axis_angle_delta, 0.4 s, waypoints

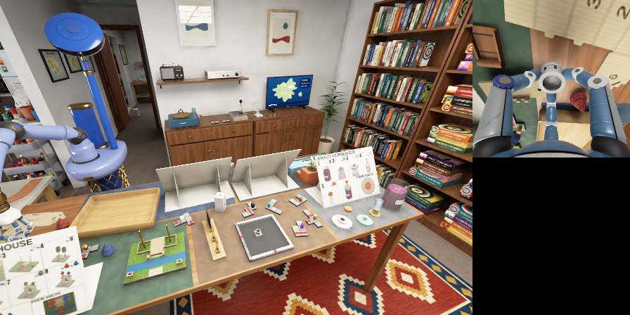R 615 -134 82, -2 -1 -100, -88 47 1, 37, tips 0 -26 147, 24 15 146, -21 13 146. Base. Camera 1525 638 801, -84 26 -47, 30 95 -2

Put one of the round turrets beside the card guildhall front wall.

position: 1.9 -3.7 -1.9; rotation: -0.26 -0.21 -0.94 1.6; gripper: 2.2; thumb: 0.0 1.1 -0.4; index: -1.4 -0.8 -0.5; middle: 1.2 -0.7 -0.5
